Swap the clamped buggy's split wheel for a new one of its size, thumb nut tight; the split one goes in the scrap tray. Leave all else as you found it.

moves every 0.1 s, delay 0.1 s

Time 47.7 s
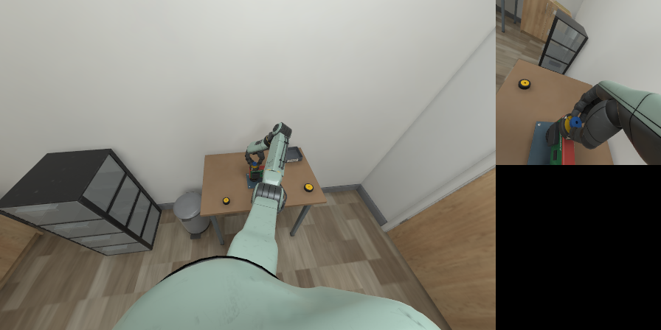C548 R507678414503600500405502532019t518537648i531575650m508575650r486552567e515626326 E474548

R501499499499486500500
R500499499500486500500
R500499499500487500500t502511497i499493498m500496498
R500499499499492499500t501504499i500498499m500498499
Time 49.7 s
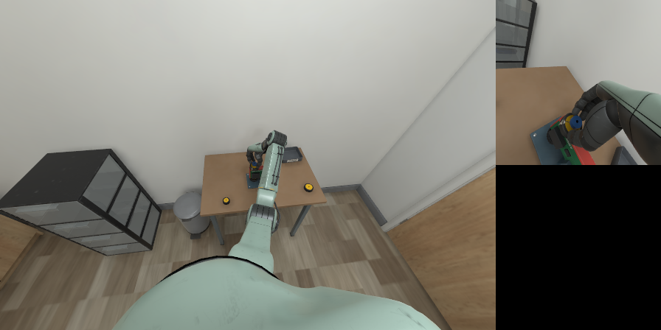C547 R507678413501600497446503584032t519530649i531581650m508581650r486548579e509644312 E474548

R499500500501537499500
R499500500500536499500
R499501501499536499500
R499501501500536499500
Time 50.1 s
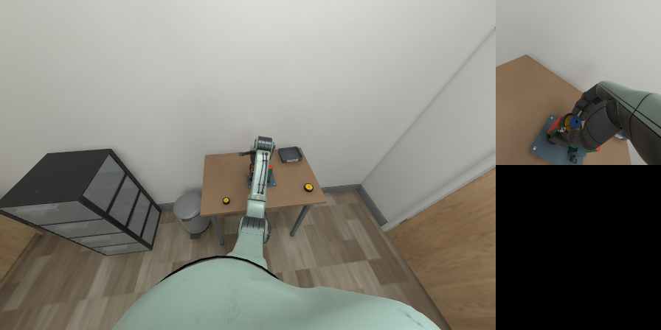C547 R507677413499600497500503600032t519530649i531581650m508581650r487548580e502651306 E474548

R499501500500536499500
R499500500499537499500
R499500501499538499500
R499500501499538499500
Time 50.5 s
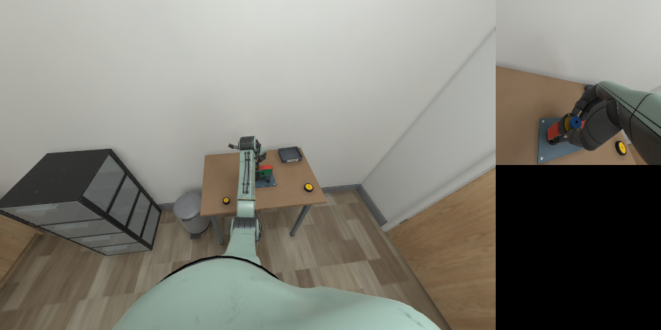C547 R507677413498600498553503585032t519530649i531581650m508581650r487548580e495651307 E474548

R499500500499538499500
R499500500499539499500
R499500500499538499500t500504500i499498500m500498500
R499499501499535499500t500506500i499495500m500495500
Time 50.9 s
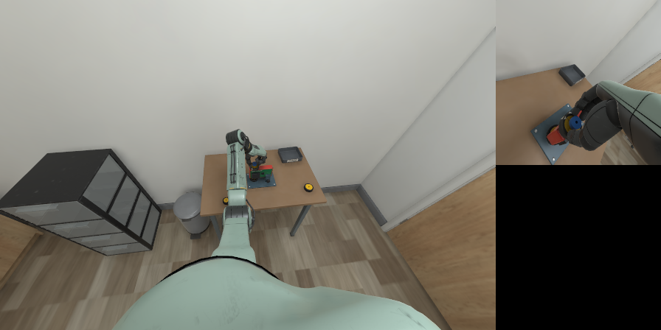C547 R507678413497600500591503540032t519530649i531581650m508581650r487548580e489643315 E474548

R499499500499531499500t500506500m500495500
R500499500499528500500t500506500i500495500m500495500
R501499500499517500500t500501500i500495500m500495500
Rt501505498i500498499m500498499
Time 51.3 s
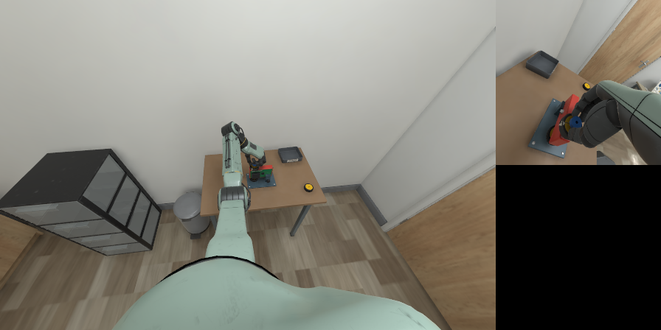C547 R506678414497600501600503492022t519535649i530577650m508577650r487548580e486629326 E474548

Rt502511497i500497499m500496498r500500497
Rt503518495i499496498m500495497r500500496
R500499500500498500500i499495498
R500499500500487500500t502517495i499493498m500493497r500500496
